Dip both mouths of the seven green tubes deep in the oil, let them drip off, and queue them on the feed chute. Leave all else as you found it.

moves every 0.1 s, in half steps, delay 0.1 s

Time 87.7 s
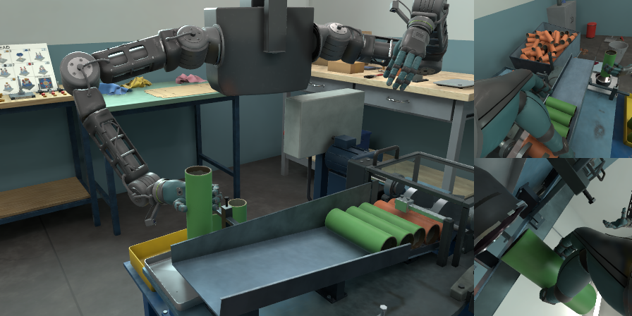C518 R477600459528479406596501528053t514513624i521580625m504581626r488582621e393535527 L597539517461591513522495597096t515512623i521394624m504394625r487393622e660534606

R510486497509488496500
R524472495519474493500t500515498m500495499
R536460491530460492500
R546454488536454491500
R551452486541450493500
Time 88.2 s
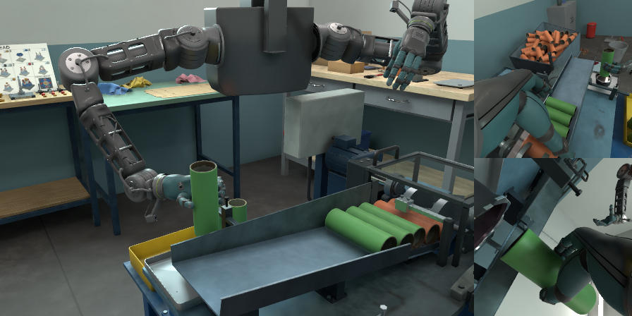C518 R481595458542489410590493543053t514512624i521580625m504581625r488582621e392532528 L597539517461591513522495597096t515512623i521394624m504394625r487393622e660534606

R557454485544450494500
R562458480546450497500
R572462478548452503500t501515498e537506444
R589468471550454511500
R605478468551458522500
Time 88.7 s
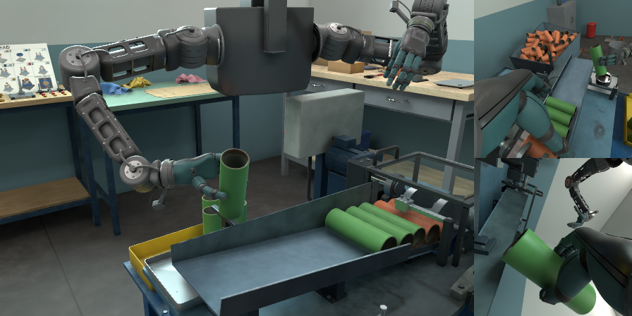C518 R498585455576516437564468570053t514512624i521580625m504581625r488582621e396531521 L597539517461591513522495597096t515512623i521394624m504394625r487393622e660534606

R615496465548468534500
R618510463541478547500
R621522469538488557500e618460405
R621532478536496563500
R610542497533504566500
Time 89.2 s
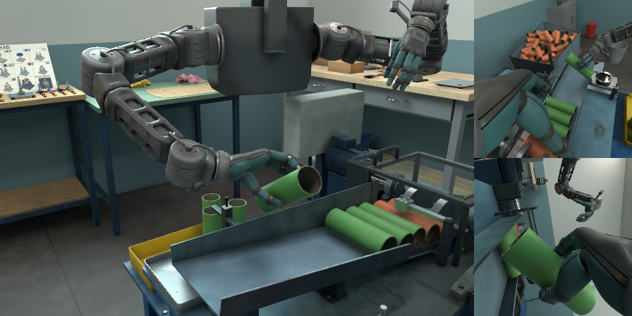C518 R531587447572565475560460569053t515513624i521580625m504581625r488582621e427526493 L597539517461591513522495597096t515512623i521394624m504394625r487393622e660535605

R597554516529512568500
R575572530523516560500
R552586532516518550500
R529584526510514533500e571508489
R516568514504508518500e542526495
